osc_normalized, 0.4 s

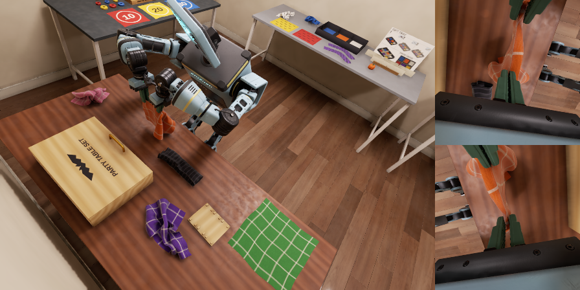R 512 -83 188, 0 18 -98, 100 -1 0, 10. L 511 18 189, 0 -20 -98, -100 -1 0, 2. Base. Camera 1074 667 1005, -57 -29 -76, -63 75 19

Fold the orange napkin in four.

[0.000, 0.000, 0.000, 0.000, 0.000, 0.000, 0.90, -0.001, -0.001, 0.004, 0.000, 0.000, 0.000, 0.94, 0.000, 0.000, 0.000]
